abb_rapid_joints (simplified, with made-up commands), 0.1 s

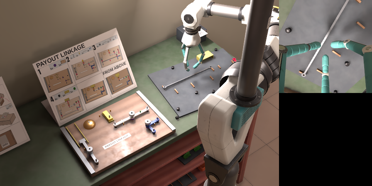R joints 45 73 -53 86 -102 83 28, 473 -478 84, -1 0 -100, -95 32 1, 26, tips 0 -18 200, 17 10 199, -17 10 199. Torso joints 470. Base. Camera -371 800 1395, 49 -53 -70, -76 -65 -4
MoveAbsJ [45.4,73.2,-52.6,86.0,-101.8,83.5,27.9], v10, fine, tool0;
g_MoveTo 26.1;
Set_thumb [0.0,-18.3,199.9];
Set_index [17.4,9.8,199.4];
Set_middle [-17.4,10.0,199.3];
Set_torso [469.6];
Set_base [0.0,0.0,0.0];

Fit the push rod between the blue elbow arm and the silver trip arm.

MoveAbsJ [45.0,71.9,-55.7,84.6,-102.5,79.5,28.1], v200, fine, tool0;
g_MoveTo 21.6;
Set_thumb [0.0,-17.3,199.9];
Set_index [15.4,8.8,199.4];
Set_middle [-16.4,9.0,199.3];
Set_base [0.1,-0.1,0.0];
